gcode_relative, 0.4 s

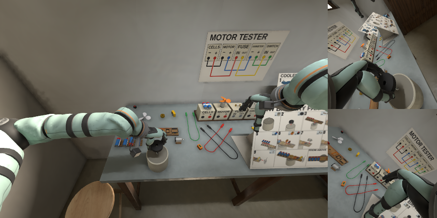R 451 -255 1117, 0 0 -100, 100 1 0, 81, tips 13 -10 103, 18 89 104, 3 90 105. L 416 61 972, 0 0 -100, -59 81 0, 45, tips 13 -10 104, 18 -68 105, 3 -68 105. Base. Camera 139 6 1397, 77 7 -64, 8 -100 -1

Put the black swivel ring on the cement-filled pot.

T1 G91 G1 X-0.2 Y0.4 Z0.2
T2 G91 G1 X-0.1 Y0.3 Z-3.3 A0.0 B0.0 C0.0 S30.0
